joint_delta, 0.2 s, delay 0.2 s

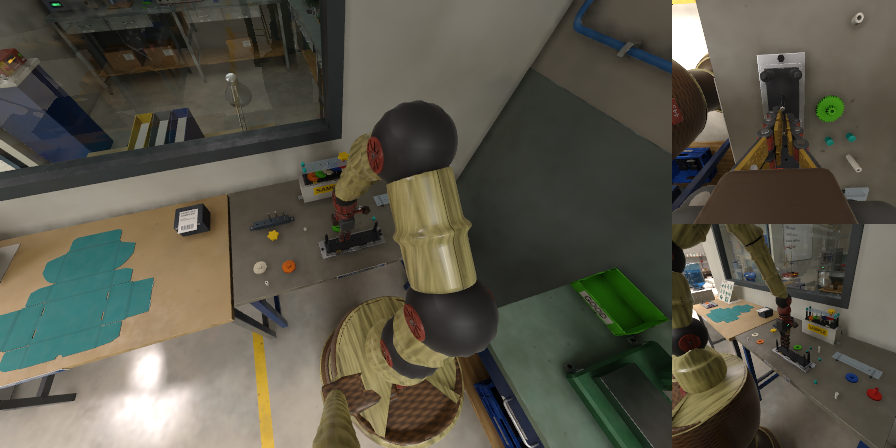R joints 0 6 38 108 -1 28 -88, 470 -2 71, -1 -1 -100, 100 -3 -1, 5. Torso joints 273. Base. Camera 42 170 891, 51 -17 -84, -31 -95 0

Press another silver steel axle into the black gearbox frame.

R501499501501501498498516 B500500500
